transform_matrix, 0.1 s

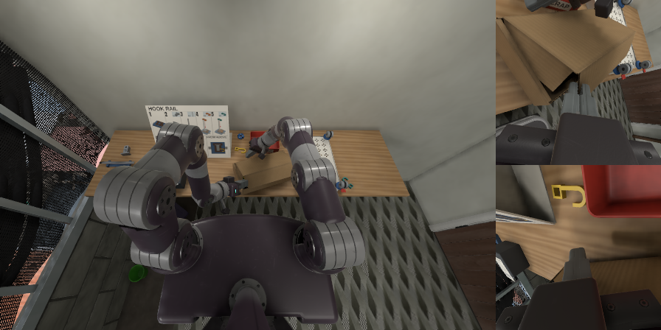R 552 0 70, -1 58 -81, 0 -81 -58, 0. L 341 16 161, 48 -65 -59, -41 -76 50, 5. Base. Head 0 60. Camera 10 0 905, 50 0 -87, 0 -100 0
right matrix: 1.000 0.004 -0.015 0.552 0.012 -0.812 0.584 0.000 -0.010 -0.584 -0.812 0.070; gripper: 0.000
left matrix: 0.771 -0.414 0.485 0.341 0.000 -0.761 -0.649 0.016 0.637 0.500 -0.587 0.161; gripper: 0.005
base: 0.000 0.000 0.000
head: 0.001 1.048

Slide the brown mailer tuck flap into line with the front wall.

left matrix: 0.769 -0.416 0.485 0.343 -0.006 -0.764 -0.645 0.021 0.639 0.493 -0.590 0.154; gripper: 0.000
